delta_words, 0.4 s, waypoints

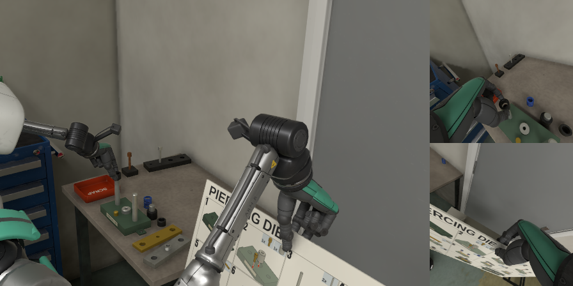R 144 504 726, -14 98 -12, 79 18 59, 0, tips 15 39 124, 24 49 125, 6 52 124, -10 43 56, -22 42 51. L -271 772 1444, 37 92 7, 10 4 -99, 12, tips 15 -29 124, 16 -66 126, 7 -45 63, -10 -43 56, -22 -42 51. Base. Camera 907, 2 42 91, 100 -4 0

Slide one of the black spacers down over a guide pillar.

R left 1 up 1t509535481i492477487m498486492r500499500l501499501 L left 1 down 8 tipaway 0 close 12t501493499i501507498m500500500r500500500l500500500 B500500500
